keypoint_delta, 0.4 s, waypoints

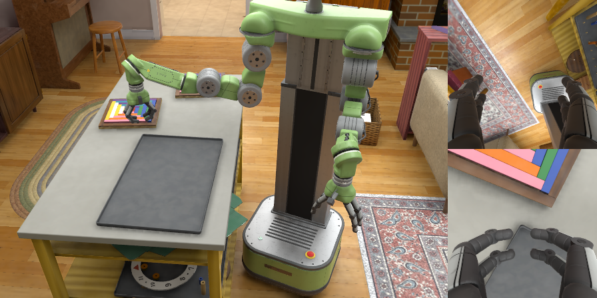R -372 963 1622, 0 100 0, 92 0 39, 25, tips 18 -21 131, 18 20 130, -18 20 130, -18 -20 130. L 355 1015 1066, 0 100 0, -80 1 60, 126, tips 18 74 147, 18 -74 147, -18 -74 147, -18 74 147. Base. Camera 1848, -1 57 82, 100 2 0

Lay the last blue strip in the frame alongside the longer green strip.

R500500500474500490525500510t500485505i500517507m500517507r500483507 L501500499499500501499501501 B500500500
